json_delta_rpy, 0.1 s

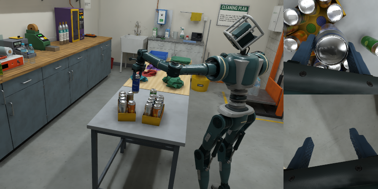R 417 -243 1034, 0 0 -100, 78 62 0, 68. L 412 649 1107, 19 8 -98, 40 -92 0, 57. Base. Camera -1067 1372 1659, 82 -43 -39, -44 -90 7

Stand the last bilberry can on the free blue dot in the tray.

{"left": {"position": {"x": -1.6, "y": 9.1, "z": -2.2}, "grip": 0.43}}
